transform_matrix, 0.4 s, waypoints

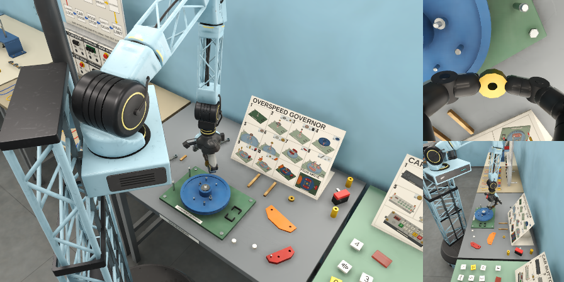R 361 303 88, 1 0 -100, -7 100 0, 25, tips 0 -26 157, 30 109 170, 0 22 160, -30 108 171. Base. Camera 132 -741 1151, 17 73 -66, 97 -22 0
matrix: -0.998 -0.066 0.010 0.361 -0.066 0.998 0.000 0.303 -0.010 -0.001 -1.000 0.088; gripper: 0.025; thumb: 0.000 -0.026 0.157; index: 0.030 0.109 0.170; middle: 0.000 0.022 0.160; ring: -0.030 0.108 0.171
base: 0.000 0.000 0.000

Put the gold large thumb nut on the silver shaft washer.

matrix: -0.992 0.127 0.003 0.333 0.127 0.992 -0.003 0.221 -0.004 -0.002 -1.000 0.110; gripper: 0.011; thumb: 0.000 -0.015 0.152; middle: 0.000 0.004 0.150; ring: -0.030 0.108 0.170
